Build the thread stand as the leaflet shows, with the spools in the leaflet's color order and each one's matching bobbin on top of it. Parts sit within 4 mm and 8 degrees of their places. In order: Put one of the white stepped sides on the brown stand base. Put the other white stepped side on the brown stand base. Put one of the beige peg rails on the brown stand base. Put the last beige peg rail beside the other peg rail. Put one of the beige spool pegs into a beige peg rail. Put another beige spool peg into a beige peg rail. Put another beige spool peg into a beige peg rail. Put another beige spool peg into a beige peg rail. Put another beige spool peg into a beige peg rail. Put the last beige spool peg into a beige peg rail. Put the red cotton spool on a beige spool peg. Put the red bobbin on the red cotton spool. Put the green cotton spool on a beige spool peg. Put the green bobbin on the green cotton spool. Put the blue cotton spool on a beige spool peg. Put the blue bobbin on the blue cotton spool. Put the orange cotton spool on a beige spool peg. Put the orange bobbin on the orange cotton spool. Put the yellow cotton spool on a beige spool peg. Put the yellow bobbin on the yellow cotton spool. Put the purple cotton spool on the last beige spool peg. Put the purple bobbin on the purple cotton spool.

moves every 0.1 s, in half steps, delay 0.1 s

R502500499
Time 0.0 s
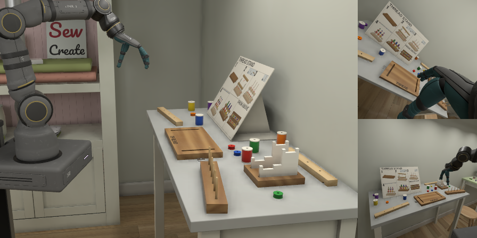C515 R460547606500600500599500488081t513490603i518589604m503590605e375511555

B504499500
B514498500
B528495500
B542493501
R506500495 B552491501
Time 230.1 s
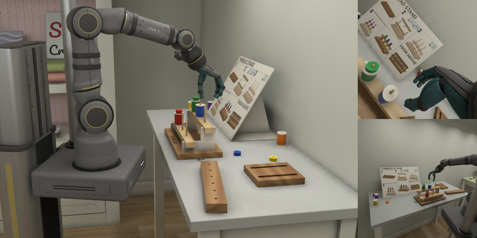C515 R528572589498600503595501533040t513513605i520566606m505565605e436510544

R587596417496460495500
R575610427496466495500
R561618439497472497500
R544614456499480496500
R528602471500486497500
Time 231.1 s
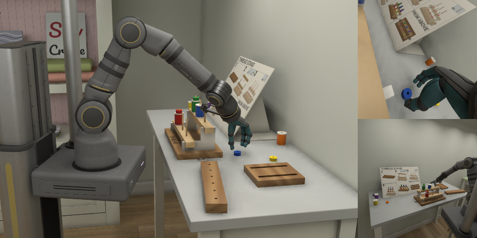C515 R549608569500600500579500562039t513513605i520566606m505565605e467516547

R502500499
hold
hold
R500510500t500502500i500498500m500498500
R500522500t500505499i499497499
R499530498t500502500i500497500m500498500
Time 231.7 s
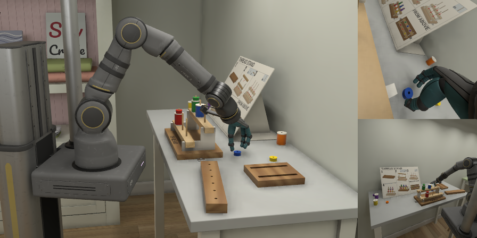C515 R549609569500600500579500562039t513514605i520565606m505565605e467517547

R500526497t500502500i500498500e514508507
R499518498t500505500i500497500m500497500e509504508
R500508500t500501500i500499500m500499500e505502506
Rt500505499i500497499m500497499
Rt500502500i500497500m500497500
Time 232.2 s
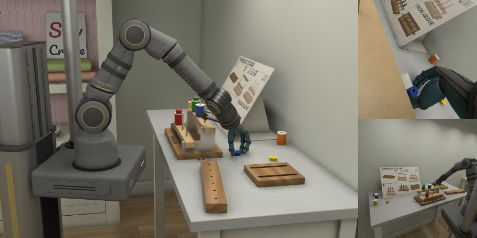C515 R549614569500600500579500562030t513518604i520561605m505561605e470518548

Rt500504500i500495500m500495500
hold
Rt500504500i500495500m500495500
Rt500504500i500495500m500495500
Rt500505500i500495500m500495500
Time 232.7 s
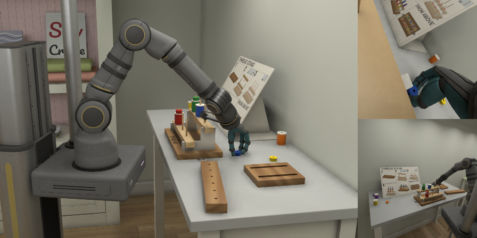C515 R549614569500600500579500562022t513521605i520556605m505556605e470518548

Rt499500500i500501500m500495500
Rt500504499i499498499m500499499
Rt500507498i499497499m500499499
hold
Ri500496499m500498499
hold
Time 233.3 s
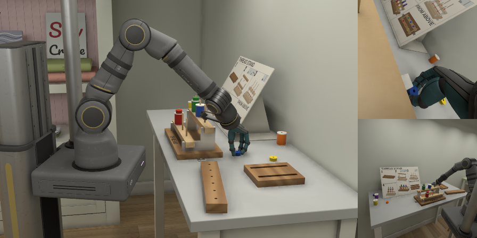C515 R549614569500600500579500562019t513522605i520554605m505553605e470518548

hold
R500482500
R497458503499502498500
R488422513499506498500
R471396525500514500500
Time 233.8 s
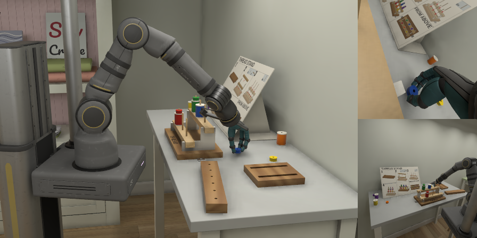C515 R549610569500600500579500561019t513522604i520554605m505553605e468517548

R454382542500522500500
R439378555500528500500
R429384567500532500500
R423390573501536502500
R418398576501538502500
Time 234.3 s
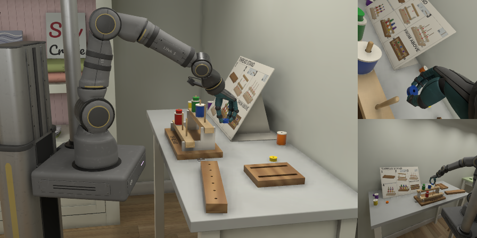C515 R538586580500600500588500547019t513522604i520554605m505553605e448510547

R418406576500540500500
R424420571500538500500
R435438562500534500500
R453470543500524500500
R473496526500514500500
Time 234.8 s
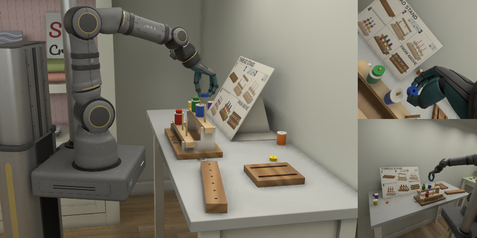C515 R523570594500600500597500524019t513522604i520554605m505553605e433510542

R488510510t502507499m500497499
R497508503501502502500
hold
R502500499
hold
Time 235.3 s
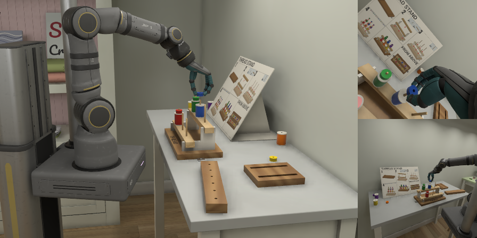C515 R519570597500600500598500518019t514522605i520554605m506553605e432510543

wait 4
R503504497
R503510497503502500500
R503514495
R502516496t500506498
R502516496501500502500
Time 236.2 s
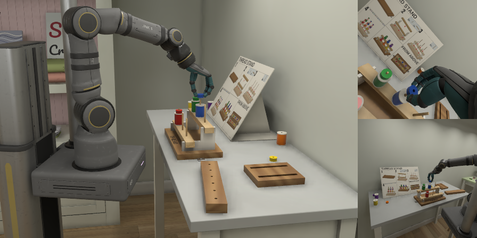C515 R519571597500600501598500518019t514522605i520554605m506553605e433510543

R502514499
R502512499
R502510499
hold
hold
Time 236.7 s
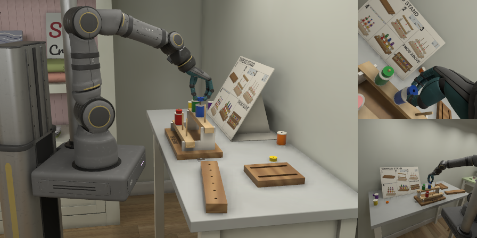C515 R519574597500600501598500518019t514522604i520554605m506553605e433510543

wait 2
R500506497
R500514497500500497500
R499518498
R500518500500500497500t500505499i499497499m500498499
R500512500500500497500t500502500i500499500m500499500
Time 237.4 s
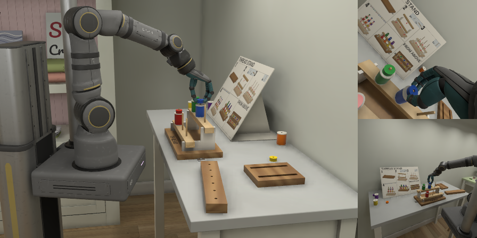C515 R519576597501600501598499518019t514522604i520554605m506553605e433510543

Rt500499500i500501500m500501500
Rt500499500i500501500m500502500
Rt500498500i500502500m500503500
Rt500498500i500503500m500503500
Rt500495500i500506500m500508500
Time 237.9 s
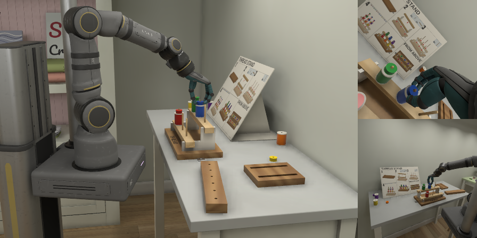C515 R519578597502600501598498518022t513520604i520555605m506554605e433509543

Rm500508501
Rt500498500m500508501
Rm500503500
Rm500499500
hold
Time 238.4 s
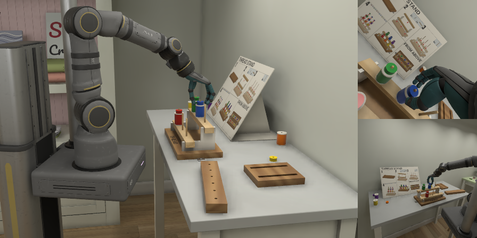C515 R519578597502600501598498518033t513517604i521561605m506563605e433510543

Rt499500500
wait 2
R502488499
R502474499
R502458499
R500452497
R500456497
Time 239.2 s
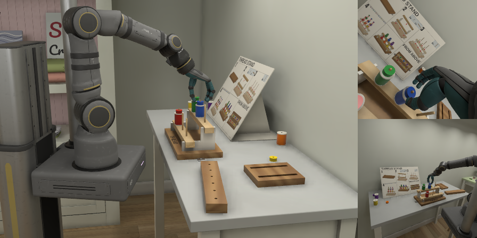C515 R519574597502600501598498518032t512516604i521561605m506561605e433510543

R500466497
R502478499
hold
hold
hold
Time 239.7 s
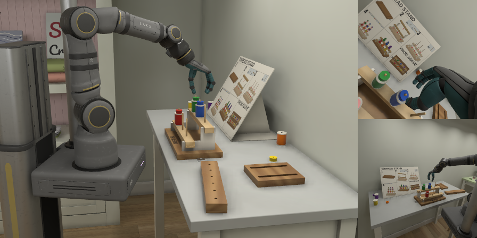C515 R519568597502600501598498518032t512516604i521561605m506561605e431510542

hold
B504501500
B513503500
B522506500
B522506500
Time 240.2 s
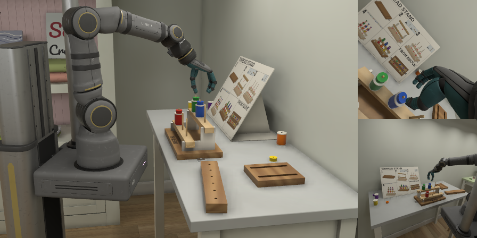C515 R522568598502600501598498518032t512516604i521561605m506561605e434510542

R504500499
hold
hold
hold
hold
